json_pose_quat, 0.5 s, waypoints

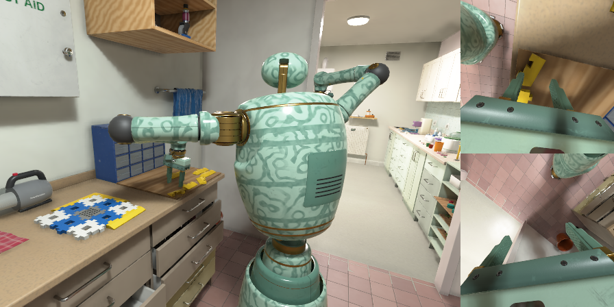R 326 -467 328, 0 0 -100, 0 100 0, 110. L 411 309 58, 8 7 -99, 82 57 11, 52. Base. Camera -579 627 445, 83 -50 -24, -51 -86 4
{"right": {"position": [0.326, -0.467, 0.328], "rotation": [0.000, 0.000, -1.000, 0.001], "gripper": 0.110}, "left": {"position": [0.411, 0.309, 0.058], "rotation": [0.020, 0.463, 0.885, 0.050], "gripper": 0.052}, "base": [0.000, 0.000, 0.000]}

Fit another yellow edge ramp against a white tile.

{"right": {"position": [0.326, -0.468, 0.328], "rotation": [0.000, 0.000, -1.000, 0.000]}, "left": {"position": [0.442, 0.239, 0.054], "rotation": [0.022, 0.463, 0.885, 0.048]}}
